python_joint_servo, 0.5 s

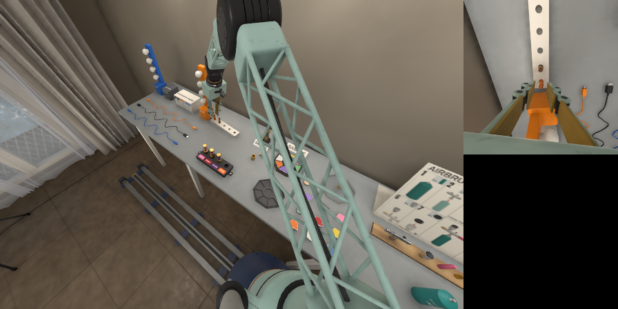R joints -44 60 66 4 45 -23, 760 740 76, 7 14 -99, -90 43 0, 34. Torso joints 146. Base. Camera 46 243 767, 53 27 -81, 45 -89 0
arm.servo_j([-0.775, 1.054, 1.160, 0.076, 0.784, -0.397])
arm.gripper.move(0.034)
torso.move(0.146)
base.move(0.000, 0.000, 0.000)

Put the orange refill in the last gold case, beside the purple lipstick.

arm.servo_j([-0.775, 1.074, 1.166, 0.079, 0.753, -0.401])
